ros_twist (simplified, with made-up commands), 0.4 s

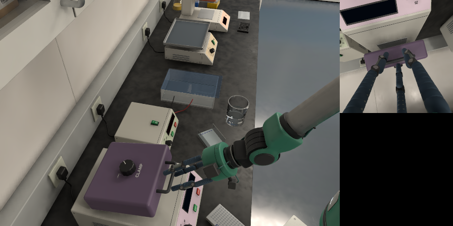R 526 503 249, 55 55 -63, -83 46 -32, 48. Camera 166 821 1019, 54 -45 -71, -64 -77 0

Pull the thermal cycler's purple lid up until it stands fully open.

twist: {linear: {x: 0.001, y: 0.001, z: 0.000}, angular: {x: 0.00, y: 0.01, z: -0.01}}
gripper: {position: 0.000}
